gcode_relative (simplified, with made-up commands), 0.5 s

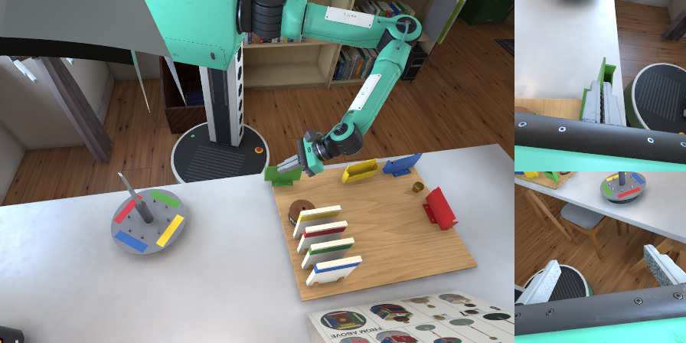R 383 -366 258, 34 79 -51, 91 -41 -4, 110. L 459 395 111, 22 -75 -62, -96 -29 0, 2. Base. Camera 981 428 790, -58 -12 -80, -25 97 3

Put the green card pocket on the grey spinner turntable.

T1 G91 G1 X0.4 Y-0.1 Z-0.2
T2 G91 G1 X60.2 Y-122.3 Z16.2 A0.2 B0.2 C-10.3 S0.0
